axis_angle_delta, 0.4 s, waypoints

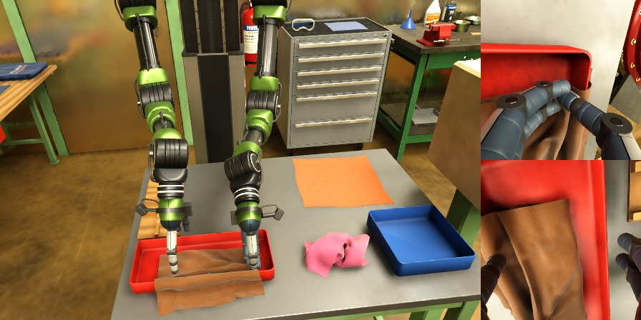R 733 -33 912, 0 -1 -100, -100 -3 0, 117, tips 0 -68 145, 12 67 147, -12 67 147. L 768 151 887, 43 7 -90, 90 9 43, 0, tips 0 5 146, 12 1 145, -12 -5 148. Base. Camera 1353 162 1560, -84 -4 -54, -3 100 -4

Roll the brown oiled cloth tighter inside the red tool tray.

right position: 0.0 0.0 0.0; rotation: -0.62 -0.71 -0.34 0.1; gripper: 11.8; thumb: 0.0 0.0 0.0; index: 0.0 0.0 0.0; middle: 0.0 0.0 0.0
left position: -0.5 0.0 0.1; thumb: 0.0 -0.3 -0.4; index: 0.0 -0.3 -0.1; middle: 0.0 0.3 -0.4
base: 0.0 0.0 0.0
